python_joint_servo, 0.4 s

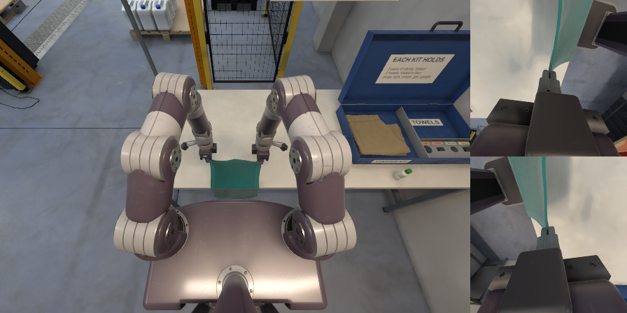R joints -11 50 27 90 2 19 -82, 409 -121 942, -11 -1 -99, 99 0 -11, 2. L joints -10 54 19 95 3 17 -84, 416 126 943, -9 0 -100, -100 1 9, 3. Torso joints 894. Base. Head 0 62. Camera 8 0 1750, 47 0 -88, 0 -100 0
right.servo_j([-0.185, 0.873, 0.470, 1.575, 0.042, 0.336, -1.424])
right.gripper.move(0.002)
left.servo_j([-0.166, 0.938, 0.338, 1.659, 0.054, 0.296, -1.464])
left.gripper.move(0.003)
torso.move(0.894)
base.move(0.000, 0.000, 0.000)
head.move(-0.001, 1.084)

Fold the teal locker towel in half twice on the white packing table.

right.servo_j([-0.163, 1.074, 0.404, 1.358, 0.050, 0.417, -1.453])
right.gripper.move(0.000)
left.servo_j([-0.150, 1.134, 0.278, 1.434, 0.040, 0.390, -1.466])
left.gripper.move(0.000)
